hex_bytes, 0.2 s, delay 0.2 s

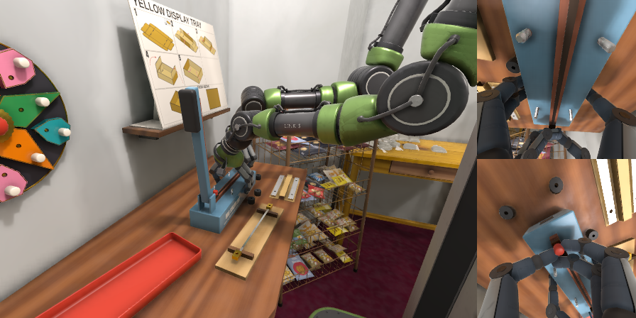R 13 316 750, 9 99 -8, 74 -12 -66, 0, tips 0 -7 128, 12 15 132, -12 0 126. L -11 339 674, 11 95 29, -94 0 35, 79, tips 0 48 145, 12 -48 146, -12 -48 146. Base. Camera 382, 1 35 94, 100 -2 0

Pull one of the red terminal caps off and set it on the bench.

800800800800800800FFF8008008008007EE7FF8008008008008008008008008007DA800800800800800800800800800800800800
